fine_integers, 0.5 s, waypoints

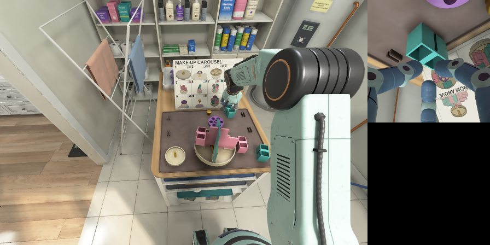R 631 -88 977, 32 -22 -92, 90 36 23, 17, tips 0 -17 146, 14 8 146, -14 8 146. Base. Camera 49 205 1533, 64 -4 -76, -6 -100 0
63052,-8831,97653,15775,22404,29,1706,0,-1655,14627,1424,792,14638,-1449,842,14627,0,0,0

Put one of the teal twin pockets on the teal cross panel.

63214,-10255,93908,15646,22301,-547,1751,0,-1609,14591,1443,805,14564,-1426,835,14596,-3,0,0
